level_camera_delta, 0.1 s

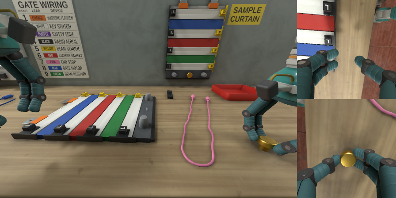R 253 169 167, 0 100 0, -21 0 98, 20, tips 0 -18 145, 12 19 147, -12 20 147. L -233 92 159, 0 100 0, -2 0 -100, 29, tips 0 24 145, 12 -22 146, -12 -23 146. Base. Head 0 24. Camera 1055, 0 41 91, 100 0 0

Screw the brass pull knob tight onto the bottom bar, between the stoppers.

R500500500500500500485t500511496i500491497m500490497 L500500500500500500501t500500500i500501500m500500500 B500500500 E499500
